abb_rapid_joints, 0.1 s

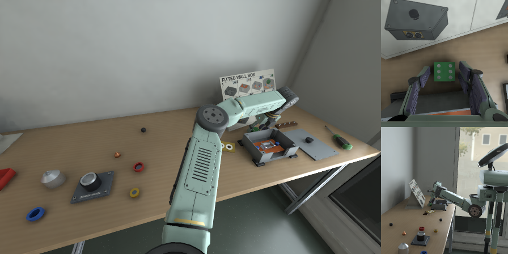R joints 22 105 99 61 94 84 -76, 705 -530 27, 36 -5 -93, -13 -99 0, 64. Torso joints 597. Base. Head -16 37. Camera 240 -23 490, 77 -21 -61, -27 -96 0
MoveAbsJ [22.4,104.6,99.0,61.5,93.6,84.0,-76.4], vmax, fine, tool0;
g_MoveTo 64.1;
Set_torso [596.9];
Set_base [0.0,0.0,0.0];
Set_head [-15.6,37.4];

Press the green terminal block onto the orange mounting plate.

MoveAbsJ [22.3,104.6,98.9,61.5,93.6,83.9,-76.4], vmax, fine, tool0;
Set_head [-15.5,37.4];
